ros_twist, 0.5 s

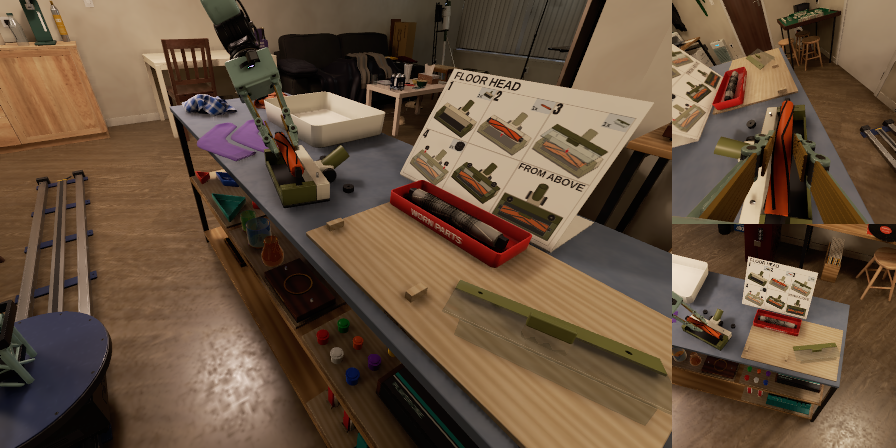R 822 -233 102, 0 -73 -68, -92 26 -28, 36. Base. Camera 486 -966 391, 47 68 -56, 83 -56 1

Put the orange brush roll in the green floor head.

twist: {linear: {x: 0.000, y: 0.002, z: -0.025}, angular: {x: -0.01, y: -0.01, z: 0.00}}
gripper: {position: 0.020}
cmd_vel: {linear: {x: 0.000, y: 0.000}, angular: {z: 0.000}}
